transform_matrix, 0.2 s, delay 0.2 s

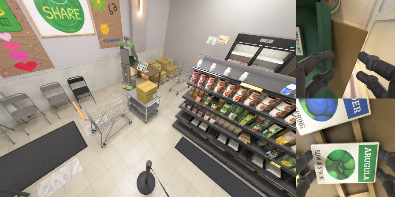R 590 -66 24, 0 0 -100, 60 80 0, 100, tips 19 -58 147, 18 58 148, -18 58 148, -18 -58 147. L 397 252 98, 0 0 -100, 12 99 0, 37, tips 18 27 146, 18 -27 146, -18 -26 146, -18 27 146. Base. Camera -2824 -1781 1438, 72 25 -64, 36 -93 5
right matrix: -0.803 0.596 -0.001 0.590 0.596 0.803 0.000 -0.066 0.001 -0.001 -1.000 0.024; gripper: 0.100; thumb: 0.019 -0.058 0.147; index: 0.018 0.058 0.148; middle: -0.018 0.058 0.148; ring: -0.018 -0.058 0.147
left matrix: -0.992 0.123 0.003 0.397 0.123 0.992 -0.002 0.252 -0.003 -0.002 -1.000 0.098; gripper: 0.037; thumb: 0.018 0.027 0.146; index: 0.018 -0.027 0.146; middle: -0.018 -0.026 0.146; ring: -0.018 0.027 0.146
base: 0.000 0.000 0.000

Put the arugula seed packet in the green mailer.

right matrix: -0.803 0.596 -0.001 0.590 0.596 0.803 0.000 -0.066 0.001 -0.001 -1.000 0.048; gripper: 0.084; thumb: 0.019 -0.050 0.148; index: 0.018 0.045 0.148; middle: -0.018 0.046 0.148; ring: -0.018 -0.043 0.148
left matrix: -0.992 0.123 0.003 0.397 0.123 0.992 -0.002 0.252 -0.004 -0.002 -1.000 0.098; index: 0.018 -0.026 0.146; ring: -0.018 0.026 0.147
